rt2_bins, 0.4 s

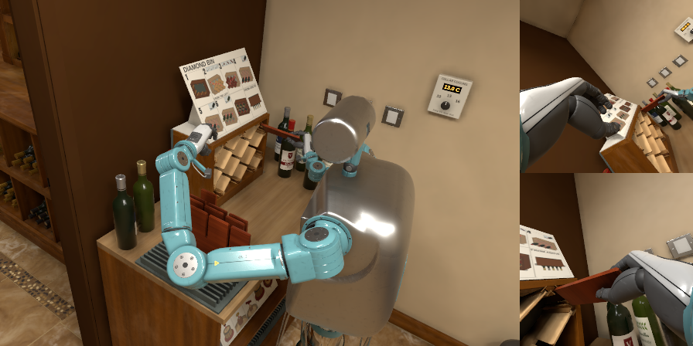R 379 -607 278, 92 -37 -15, -18 -71 68, 4, tips 14 37 125, 21 55 126, 4 56 125. L 485 -46 465, 7 -77 -63, -5 63 -77, 30, tips 15 -24 124, 21 -69 125, 4 -69 125. Base. Camera -20 944 1053, 27 -81 -52, -92 -37 10

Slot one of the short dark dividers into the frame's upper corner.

0 134 127 128 128 128 128 255 128 128 128 128 128 128 128 128 128 128 128 128 128 128 128 176 128 128 128 128 128 128 128 128 128 128 128 128
